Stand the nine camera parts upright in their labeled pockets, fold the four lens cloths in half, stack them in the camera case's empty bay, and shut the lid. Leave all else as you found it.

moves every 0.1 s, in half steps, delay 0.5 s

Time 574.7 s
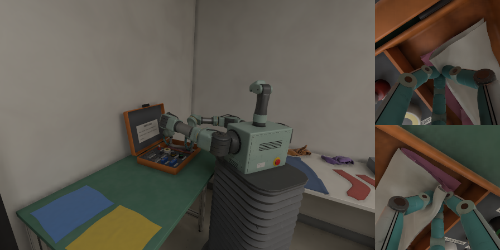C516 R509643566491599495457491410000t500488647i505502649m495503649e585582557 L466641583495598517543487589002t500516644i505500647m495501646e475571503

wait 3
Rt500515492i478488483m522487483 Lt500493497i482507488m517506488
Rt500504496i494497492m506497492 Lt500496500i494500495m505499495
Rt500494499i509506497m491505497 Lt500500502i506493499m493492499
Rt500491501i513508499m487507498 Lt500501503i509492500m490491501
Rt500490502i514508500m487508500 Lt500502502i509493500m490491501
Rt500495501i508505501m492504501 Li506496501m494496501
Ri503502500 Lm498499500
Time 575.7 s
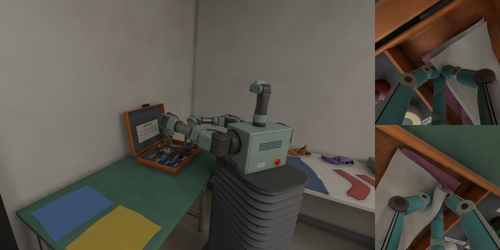C516 R509643566491599495457491410000t500488647i505503649m495503649e585582557 L466641583495598517544487589002t500516644i506500647m495501646e475570503

hold
R503498497
R501496496
R501496493
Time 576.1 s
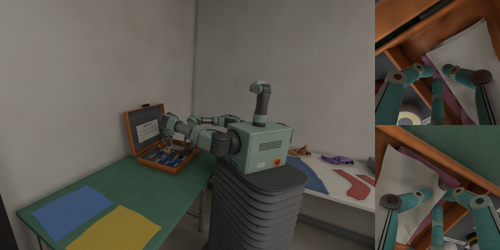C516 R509643567491599495457491410024t500479647i517510646m483510646e585582557 L466641583495598517544487589017t500517647i514492646m486492646e475570503

R500496492
hold
R501496493
R501496493
R500496492m501500500
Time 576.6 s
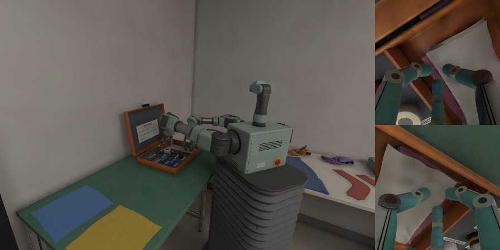C516 R509643566490599495457491410027t500479647i519511647m481510647e585582557 L466641583495598517544487589019t500517647i515491646m485492646e475570503

hold
R500496494
hold
R503498494
